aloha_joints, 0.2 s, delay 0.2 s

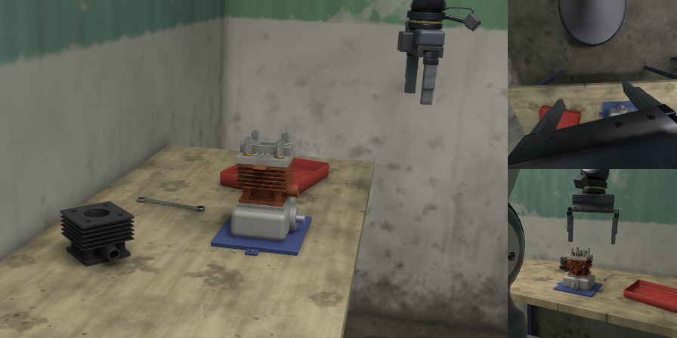R joints 20 13 100 0 67 -19, 392 -122 1026, 1 -1 -100, 2 100 -1, 110. Torso joints 490. Base. Camera 776 1168 1238, -5 -96 -27, -100 5 3
[0.350, 0.227, 1.739, -0.004, 1.166, -0.330, 1.00, 0.490, 0.000, 0.000, 0.000]

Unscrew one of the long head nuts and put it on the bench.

[0.310, 0.241, 1.727, 0.002, 1.162, -0.294, 1.00, 0.490, 0.000, 0.000, 0.000]
